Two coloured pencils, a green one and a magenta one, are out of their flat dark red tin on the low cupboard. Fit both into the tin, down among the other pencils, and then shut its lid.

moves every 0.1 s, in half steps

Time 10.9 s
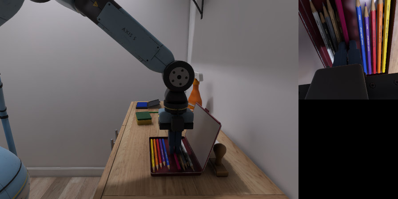C515 R517575363500600500400500497007e426453363

R494496499500500500508
R497498501
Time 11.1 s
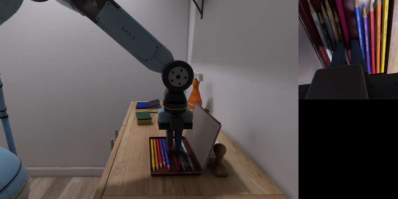C515 R517575363500600500400500497017e426452363

hold
hold
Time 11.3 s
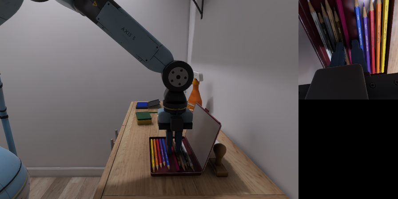C515 R517575363500600500400500497015e426452363

hold
hold
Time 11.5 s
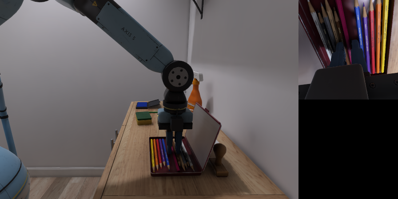C515 R517575363500600500400500497015e426452363

hold
R497478501
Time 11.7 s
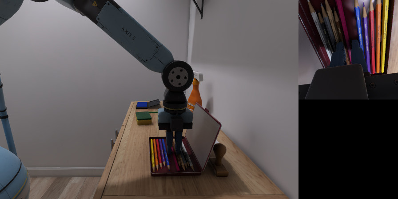C515 R517575363500600500400500497015e426452363

R498454503500500500515
R496430523500496500500
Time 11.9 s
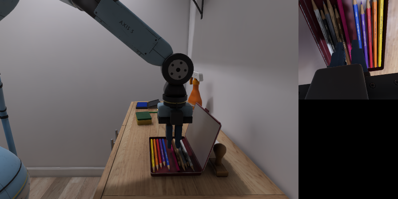C515 R517569364500600500400500497015e424450363

R495424545500492500500
R489438575500478500500
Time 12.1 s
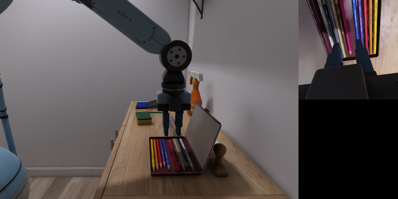C515 R516561369500600500400500493030e421446365

R489466595500466500500
R488486601500458500500
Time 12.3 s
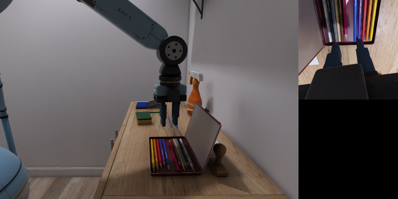C515 R515559380500600500402500478030e419445368

R488494597500454500500
R487498590500452500500
